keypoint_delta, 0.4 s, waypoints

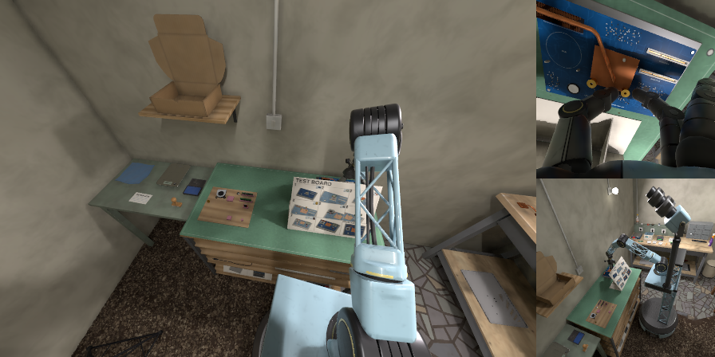R 484 853 699, 0 100 0, 100 0 10, 22, tips 0 -24 176, 30 117 163, 0 21 178, -30 118 163. Base. Head 15 48. Camera 1740, 0 74 67, 100 0 0

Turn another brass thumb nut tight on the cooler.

R501496501515499475481500523t500500500i500507494m500499500r500508493
